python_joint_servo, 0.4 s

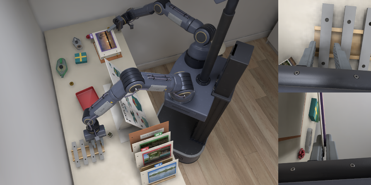R joints 13 80 -13 42 84 78 -50, 710 -125 88, 35 93 -9, -17 16 97, 5. L joints 35 42 -18 77 -28 49 -74, 363 622 35, -22 23 -95, 72 69 0, 34. Torso joints 580. Base. Camera -51 975 1394, 22 -47 -85, -90 -43 0
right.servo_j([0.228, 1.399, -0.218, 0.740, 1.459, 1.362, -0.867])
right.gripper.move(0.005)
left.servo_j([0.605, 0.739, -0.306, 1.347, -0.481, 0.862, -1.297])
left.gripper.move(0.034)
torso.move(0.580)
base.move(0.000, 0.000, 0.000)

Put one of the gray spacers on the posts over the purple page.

right.servo_j([0.229, 1.400, -0.218, 0.739, 1.460, 1.363, -0.866])
right.gripper.move(0.000)
left.servo_j([0.612, 0.752, -0.307, 1.346, -0.481, 0.846, -1.296])
